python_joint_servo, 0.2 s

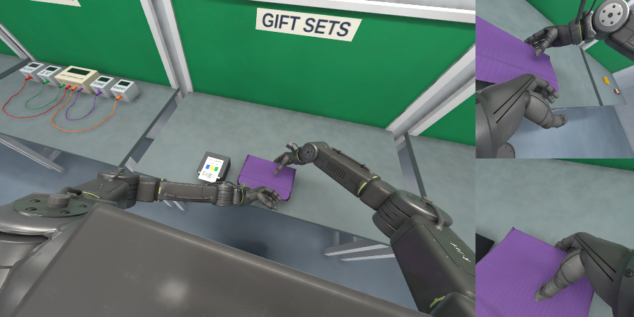R joints 52 21 -80 61 80 -46 47, 531 -29 81, -46 52 -72, 86 5 -51, 81, tips 12 -10 103, 18 89 104, 3 93 104, -10 94 101, -23 88 85. L joints 28 37 -83 101 9 -7 132, 352 -54 128, -23 -95 -20, -88 12 46, 34, tips 13 -16 105, 18 -63 105, 4 -61 105, -11 -61 102, -23 -65 91. Torso joints 888. Base. Head 17 57. Camera 120 21 744, 51 16 -84, 29 -96 0
right.servo_j([0.911, 0.371, -1.401, 1.056, 1.389, -0.798, 0.821])
right.gripper.move(0.081)
right.move_thumb(0.012, -0.010, 0.103)
right.move_index(0.018, 0.089, 0.104)
right.move_middle(0.003, 0.093, 0.104)
right.move_ring(-0.010, 0.094, 0.101)
right.move_little(-0.023, 0.088, 0.085)
left.servo_j([0.486, 0.651, -1.446, 1.756, 0.155, -0.117, 2.311])
left.gripper.move(0.034)
left.move_thumb(0.013, -0.016, 0.105)
left.move_index(0.018, -0.063, 0.105)
left.move_middle(0.004, -0.061, 0.105)
left.move_ring(-0.011, -0.061, 0.102)
left.move_little(-0.023, -0.065, 0.091)
torso.move(0.888)
base.move(0.000, 0.000, 0.000)
head.move(0.297, 1.002)

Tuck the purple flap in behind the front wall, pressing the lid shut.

right.servo_j([0.909, 0.370, -1.402, 1.056, 1.391, -0.803, 0.823])
right.gripper.move(0.075)
right.move_middle(0.003, 0.087, 0.105)
right.move_ring(-0.010, 0.088, 0.103)
right.move_little(-0.023, 0.088, 0.086)
left.servo_j([0.514, 0.609, -1.476, 1.643, 0.167, -0.043, 2.304])
left.gripper.move(0.035)
left.move_middle(0.003, -0.064, 0.105)
left.move_ring(-0.011, -0.064, 0.103)
head.move(0.295, 1.002)
